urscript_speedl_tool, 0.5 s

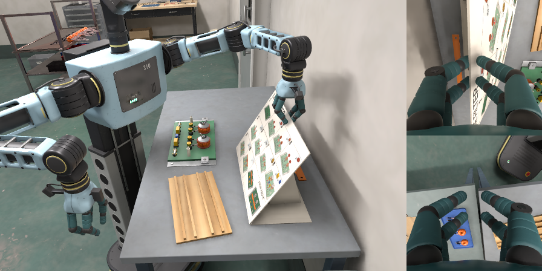R -316 563 503, 0 100 1, 12 -1 99, 19, tips 19 -18 131, 19 17 131, -19 18 131, -19 -18 131. L 246 455 821, 0 100 0, -100 0 0, 2, tips 19 10 130, 19 -8 131, -19 -8 131, -19 10 131. Base. Camera 713, -3 53 85, 100 6 0

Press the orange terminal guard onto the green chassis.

speedl(in_tool([0.000, 0.000, 0.000, 0.00, 0.00, 0.00]), a=5) # right
rq_move(211) # right
set_thumb([0.000, 0.000, 0.000]) # right
set_index([0.000, 0.000, 0.000]) # right
set_middle([0.000, 0.000, 0.000]) # right
set_ring([0.000, 0.000, 0.000]) # right
speedl(in_tool([0.038, 0.022, -0.002, -0.01, 0.00, -0.09]), a=5) # left
rq_move(255) # left
set_thumb([0.000, 0.000, 0.000]) # left
set_index([0.000, 0.000, 0.000]) # left
set_middle([0.000, 0.000, 0.000]) # left
set_ring([0.000, 0.000, 0.000]) # left
set_base([0.000, 0.000, 0.000])
